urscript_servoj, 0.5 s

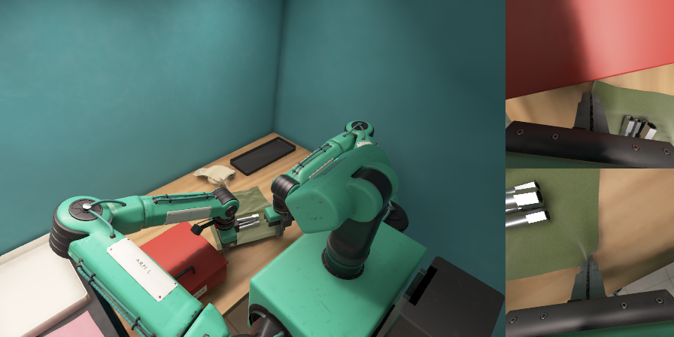R joints 98 53 -103 143 87 -82 113, 352 -193 30, 1 0 -100, -39 -92 0, 2. L joints 109 15 -112 117 99 -67 164, 430 -10 32, 1 -1 -100, 92 -39 2, 2. Torso joints 551. Base. Camera -63 374 841, 56 -56 -61, -69 -72 3
servoj([1.7074, 0.9259, -1.7995, 2.4939, 1.5153, -1.4333, 1.9669]) # right
rq_move(251) # right
servoj([1.9051, 0.2631, -1.9533, 2.0409, 1.7256, -1.1612, 2.8607]) # left
rq_move(251) # left
set_torso([0.551])
set_base([0.000, 0.000, 0.0000])

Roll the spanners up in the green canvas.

servoj([1.7087, 0.9243, -1.7992, 2.4919, 1.5201, -1.4386, 1.9516]) # right
rq_move(248) # right
servoj([1.9060, 0.2646, -1.9542, 2.0434, 1.7264, -1.1621, 2.8751]) # left
rq_move(249) # left
set_base([0.000, 0.000, -0.0001])
